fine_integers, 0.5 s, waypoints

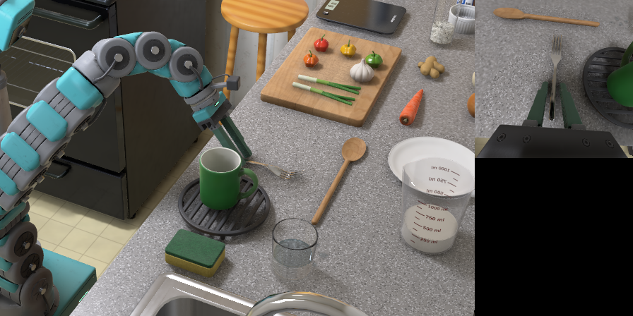R 514 230 927, 62 0 -79, 0 -100 0, 24. Camera 997 -983 1947, -30 73 -62, 91 40 4
51359,23028,92703,29683,-25,10214,2352

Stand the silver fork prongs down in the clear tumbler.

51326,23002,92785,29696,-26,10230,0
